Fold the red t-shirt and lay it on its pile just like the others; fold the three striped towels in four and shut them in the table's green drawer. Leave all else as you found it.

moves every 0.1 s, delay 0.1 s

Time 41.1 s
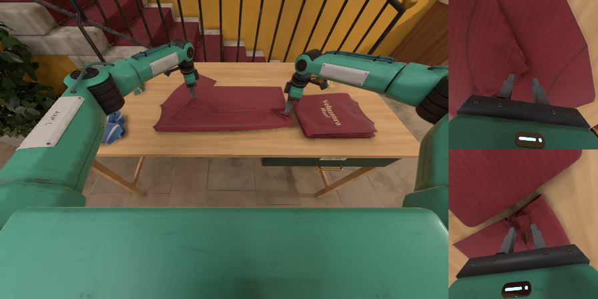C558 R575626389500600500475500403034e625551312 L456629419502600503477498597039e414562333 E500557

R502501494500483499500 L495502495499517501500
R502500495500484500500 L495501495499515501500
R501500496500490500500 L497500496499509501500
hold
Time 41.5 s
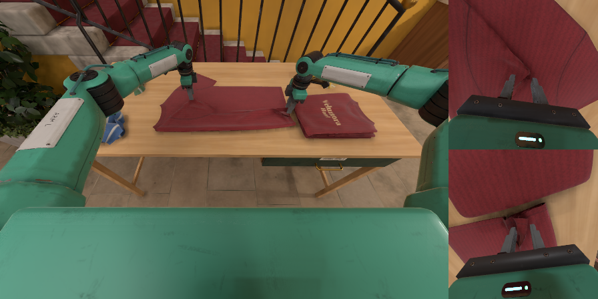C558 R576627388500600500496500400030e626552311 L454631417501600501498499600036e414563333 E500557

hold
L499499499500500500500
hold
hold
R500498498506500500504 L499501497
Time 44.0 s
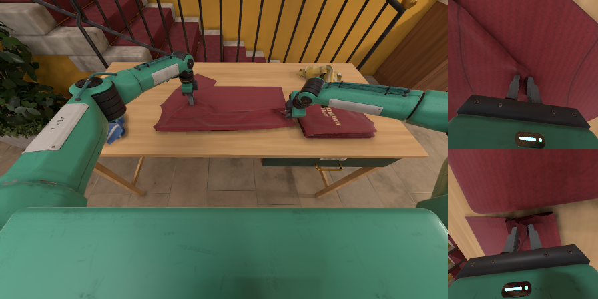C558 R577634388501591542499542409015e638556299 L454639415500600500501500600012e413568333 E500557

R499500503500500500494 L500499499501500500496
R499500503
R499501503500500500495 L499499498500500500495
R499501503
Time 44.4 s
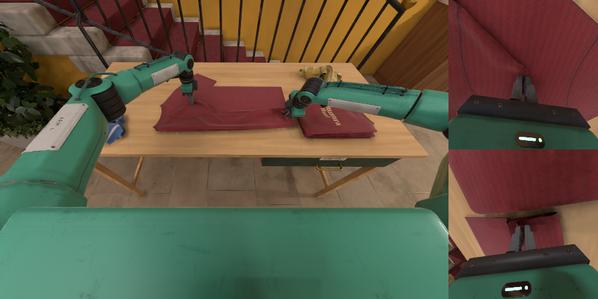C558 R577634389501591542499542409002e637556300 L454639416500600500501500600002e413568333 E500557

R499500502
R500500501
hold
hold
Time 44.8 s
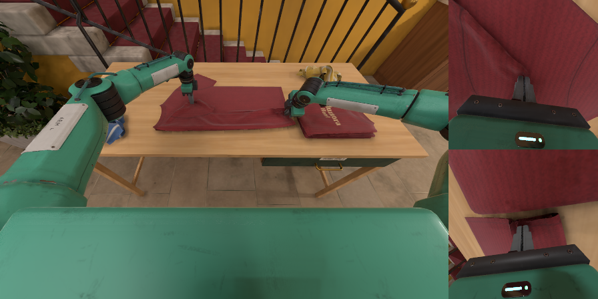C558 R577635391500591542499542409002e636556301 L454639415500600500501500600002e413568333 E500557

hold
R499494495 L499489493
R500489492 L499478487e485487497
R500487490 L498472485e483485496
R499487490 L498473484e485486496
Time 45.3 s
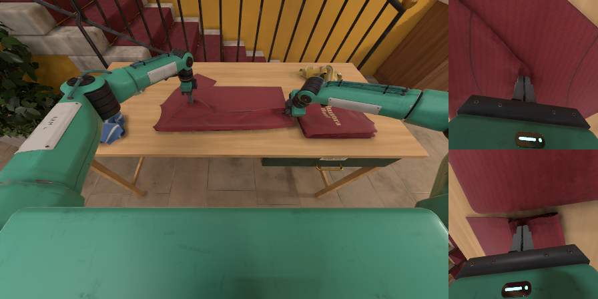C558 R577633389500591542499542409002e637556299 L454635413500600500501500600002e409565331 E500557

R500488491 L498474485
R500489491 L498474485
R500488487499500500500 L499475479
R500487483498500500500 L499476473
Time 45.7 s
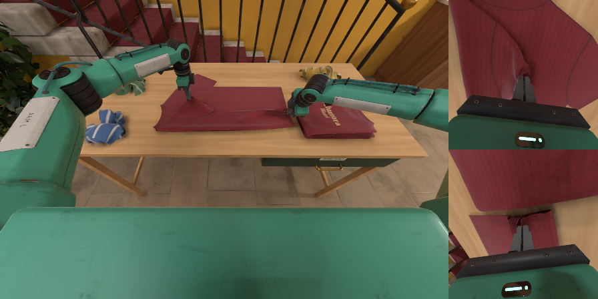C558 R577629385500591542499542409002e640554297 L453624407500600500501500600002e401559330 E500557

R500487482497500500500 L498476470
R499488482497500500500e503493495 L498476470e481487492
R499488483497500500500e504492494 L499477471
R500488483497500500500 L499477471
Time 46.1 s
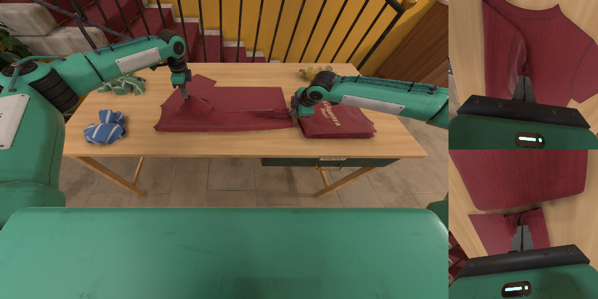C558 R577623378500592539499539408002e643551293 L453613395500600501501499600002e390553326 E500557

R500487483497500500500 L499476470
R500488481497500500500 L499476470
R499492479 L498480470e488489492
R499497478499500500500 L498485469
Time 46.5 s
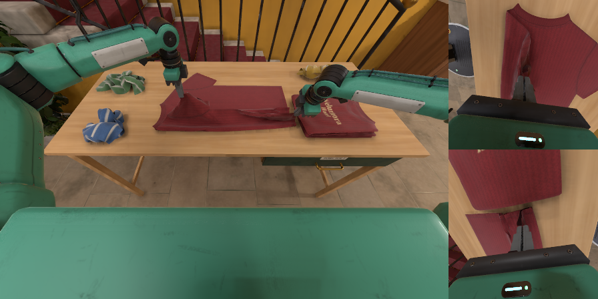C558 R578617370500594535499535406002e646547288 L453601381500600501501499600002e381546320 E500557

R500500477 L498487468
R500500476 L498487469
R499499476 L498486469
R499500476 L499487468
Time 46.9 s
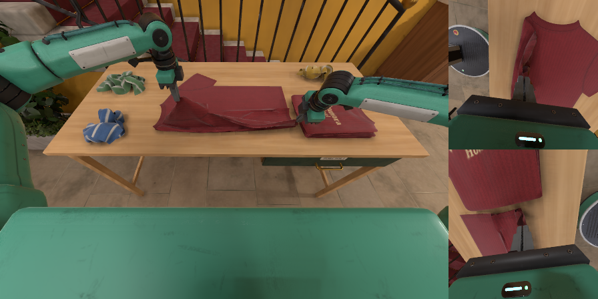C558 R578617360500594535499535406002e649548282 L453595368500600501501499600002e374544315 E500557

R500505472 L498493466e488496490
R500511467 L498499464e489496490
R500514465 L498502463
R501513467 L498502465
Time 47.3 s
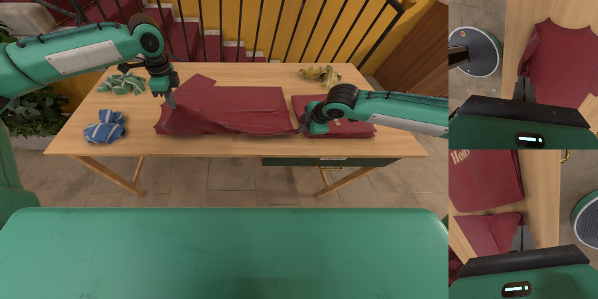C558 R578621347500594535499535406002e653551274 L452594353500600501501499600002e368544310 E500557

R500507480 L498501478
R499502493 L499500492
hold
hold
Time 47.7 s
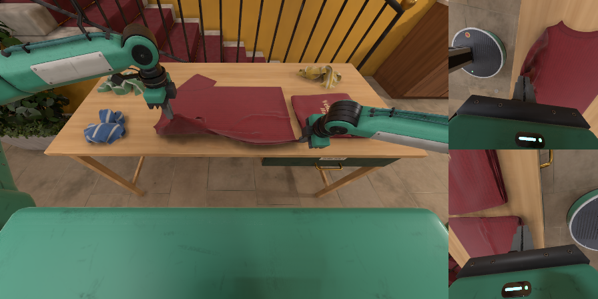C558 R578624341500594535499535406002e654552272 L452595346500600500501500600002e366544308 E500557

hold
hold
hold
L500499499
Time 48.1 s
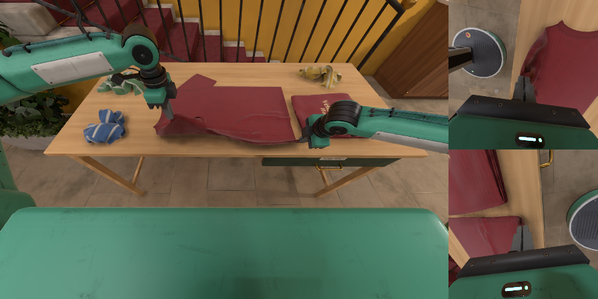C558 R578624340500594535499535406002e654552272 L452595345500600500501500600002e366544308 E500557

hold
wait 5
R501504493 L498505487
R501508487 L497511475
R501510484 L496514470
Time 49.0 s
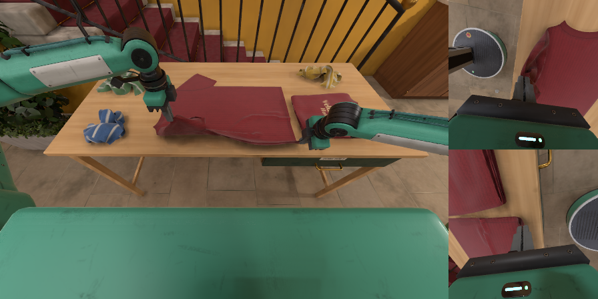C558 R578626338500594535499535406002e655553270 L451597340500600500501500600002e364546306 E500557

R501509487499500500500 L497513474
R501503501495500500500 L498508495498500500500
R500495515490500500500 L500503518497500501500
R499491523488500500500 L501502529497500500500e511498511
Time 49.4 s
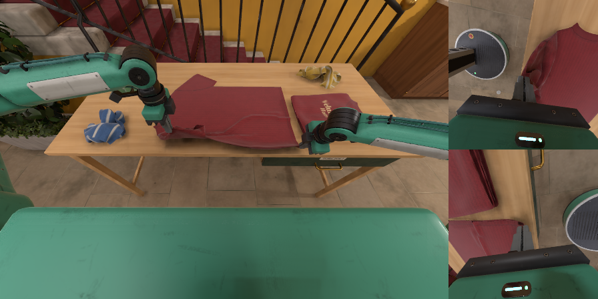C558 R579628339500596528499528404002e654553273 L451601339500600498501502600002e364548307 E500557

R499490523489500500500e488489527 L501501530497500500500
R499489521489500500500 L500499529498500500500
R500488521489500500500 L500500528498500500500
R499489521489500500500 L500501528498500500500
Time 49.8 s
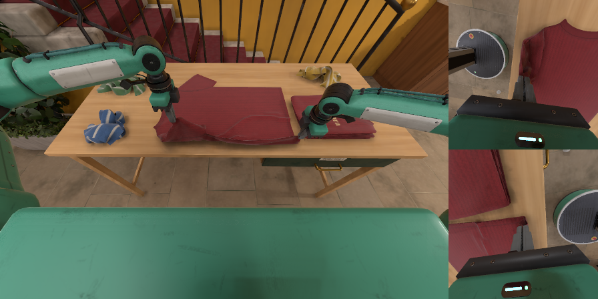C558 R579625347500599512499512401002e650550281 L451602350500600494501506600002e368547310 E500557

R499490521489500500500 L501501528498500500500
R499496518490500500500 L501507527497500500500
R499502515490500500500 L501513525497500500500
R500505513490500500500 L500516524497500500500
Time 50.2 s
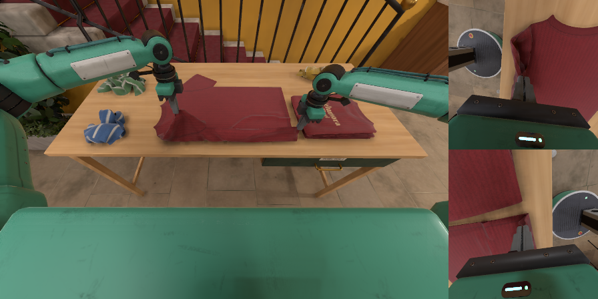C558 R579622356500600496499496400002e644549291 L451605362500599489501511599002e374549315 E500557

R500505513490500500500e483501522 L500516524496500500500
R500504513491500500500e481500523 L500516524496500500500
R500504513491500500500 L501516525497500500500
R500504513490500500500 L500516524497500500500
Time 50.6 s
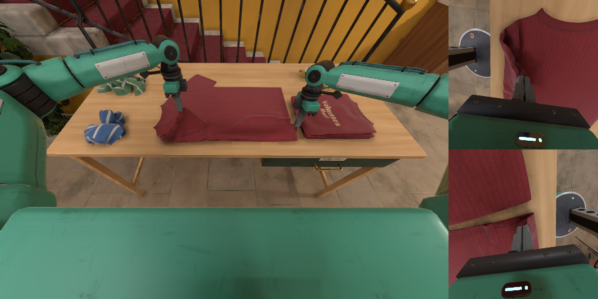C558 R579625362500598480499480402002e637549301 L452613373500599483501517598002e381553320 E500557

R500505513490500500500 L500516524497500500500
R500507510491500500500 L500518520497500500500
R500508507492500500500 L501520516497500500500
R500509505492500499500 L501520514497500500500
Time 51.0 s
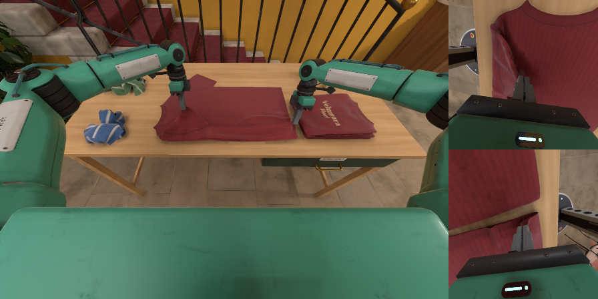C558 R579628367499594466499466406002e629552309 L452621383500597477501523597002e390558325 E500557

R500509504492500499500 L500520514497500500500e522511509
R499509505492500500500 L500520515497500500500e524510509
R499509506491500500500 L501520515497500500500e527511510
R500509506491500500500e475510517 L501521514497500500500
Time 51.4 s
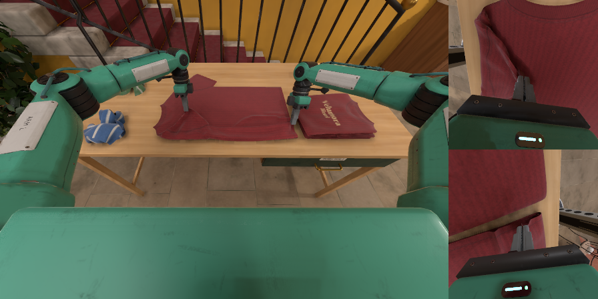C558 R579632370500589454499454411002e622556315 L452630390500596472501528596002e399562329 E500557

R500508505492500500500 L501519514498500500500
R500504502 L500511508
L499503501500500500500
L499498498
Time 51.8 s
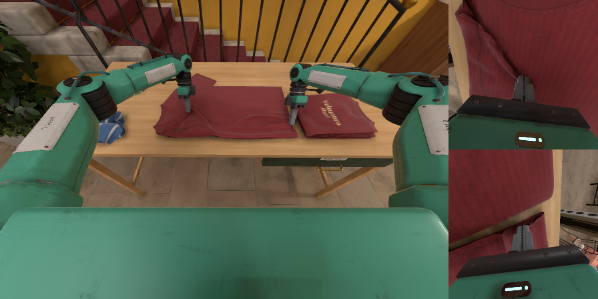C558 R579635372500584446499446416002e614559319 L453636395500595469501531595002e408566331 E500557

R499498498500500500500
hold
hold
hold
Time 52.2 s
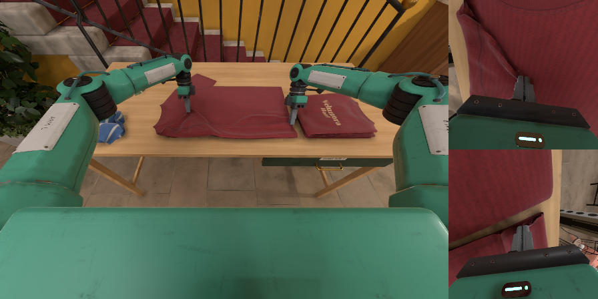C558 R579635372500584446499446416002e614559320 L453636395500595469501531595002e408566331 E500557

R500499501 L499499506
R500499503500500500523 L499499514500500500523
R500499504 L501499513
R500497505500500500533 L501498508500501500522
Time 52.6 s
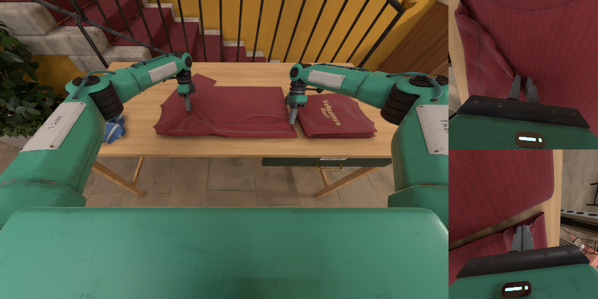C558 R579635373499584446499446416023e613559320 L453636400500595469501531595025e414566333 E500557

R499492508 L499494505
R499487512 L499489506
R499479515 L500479509
R499471517501499500500 L500469512501500500500
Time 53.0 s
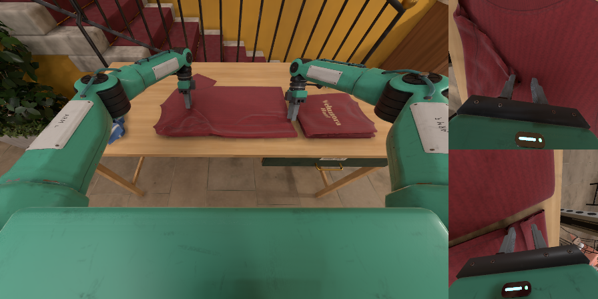C558 R579631378499584446499446416035e610559322 L453633403500595469501531595035e418566334 E500557

R500462518505495503500 L499460510505505499500
R500460516509491505500e496479503 L499459506509510497500e487476500
R500472509507494503500 L498473502507508498500
R499490502502498501500 L499490499
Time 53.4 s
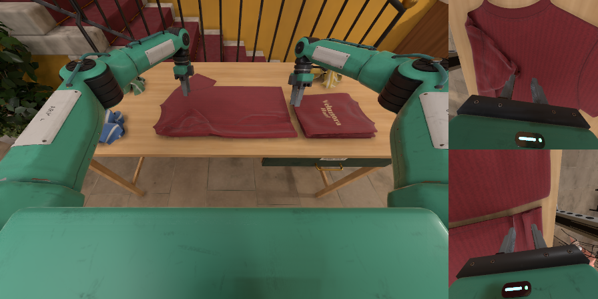C558 R579615386500588453509454412035e608550324 L452616408499597477511522597035e415555334 E500557

R499500500
hold
hold
hold
